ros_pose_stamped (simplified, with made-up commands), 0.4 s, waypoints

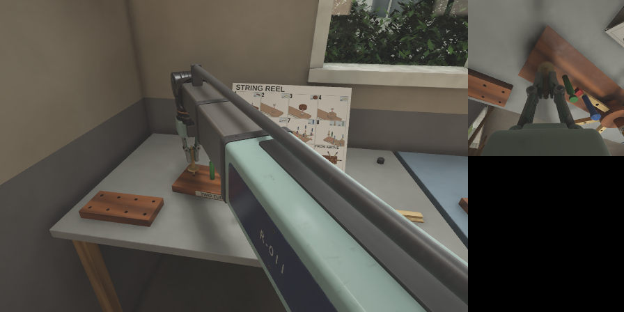R 425 -651 97, 1 -3 -100, -87 -50 1, 10. Base. Camera 192 23 494, 13 -86 -49, -99 -15 0
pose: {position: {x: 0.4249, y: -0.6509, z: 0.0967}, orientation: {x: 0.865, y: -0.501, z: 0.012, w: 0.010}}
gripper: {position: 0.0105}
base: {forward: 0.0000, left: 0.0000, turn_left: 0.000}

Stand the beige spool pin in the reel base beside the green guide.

pose: {position: {x: 0.4248, y: -0.6506, z: 0.0841}, orientation: {x: 0.865, y: -0.501, z: 0.012, w: 0.010}}
gripper: {position: 0.0064}
base: {forward: -0.0004, left: 0.0000, turn_left: 0.000}
